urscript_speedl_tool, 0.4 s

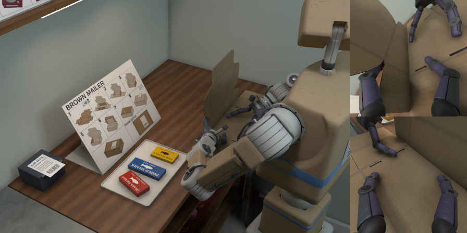R 268 1044 1386, -78 56 -26, -31 0 95, 126, tips 0 -75 146, 0 75 146. L 178 1017 1336, 30 28 91, 66 63 -41, 81, tips 0 44 145, 0 -53 146. Base. Camera 1058, 0 58 81, 100 0 0

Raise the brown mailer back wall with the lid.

speedl(in_tool([0.000, -0.001, -0.001, 0.00, 0.00, 0.00]), a=5) # right
rq_move(18) # right
set_thumb([0.000, 0.000, 0.000]) # right
set_index([0.000, -0.003, 0.001]) # right
speedl(in_tool([-0.001, -0.001, 0.000, 0.00, 0.00, 0.00]), a=5) # left
rq_move(51) # left
set_thumb([0.000, 0.010, -0.006]) # left
set_index([0.000, 0.020, 0.000]) # left
set_base([0.000, 0.000, 0.000])
